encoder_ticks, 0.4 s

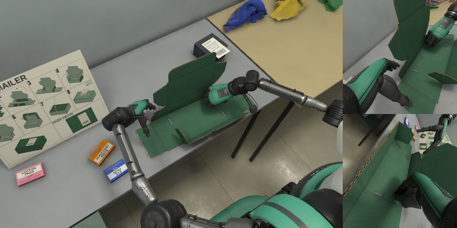R joints 44 25 -46 86 50 -59 -47, 569 -54 820, 36 -13 -93, 24 97 -4, 0, tips 15 40 123, 20 53 125, 3 51 124, -12 48 120, -27 48 109. L joints 55 38 -37 62 88 -72 -28, 596 237 888, -20 -29 -93, -79 62 -2, 96, tips 16 13 123, 21 -106 124, 4 -106 125, -12 -107 122, -28 -104 102. Torso joints 268. Base. Camera 124 456 1777, 44 -29 -85, -52 -85 2
2548,2332,1520,3026,2621,1382,1518,0,15,40,123,20,53,125,3,51,124,-12,48,120,-27,48,109,2677,2485,1628,2756,3047,1234,1726,96,16,13,123,21,-106,124,4,-106,125,-12,-107,122,-28,-104,102,268,0,0,2048

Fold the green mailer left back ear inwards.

2549,2324,1515,2993,2625,1389,1503,0,20,71,107,20,34,116,4,44,120,-12,46,119,-27,48,109,2740,2411,1589,2587,3029,1162,1641,96,16,13,123,21,-106,124,4,-107,125,-13,-107,122,-28,-104,102,267,0,0,2048
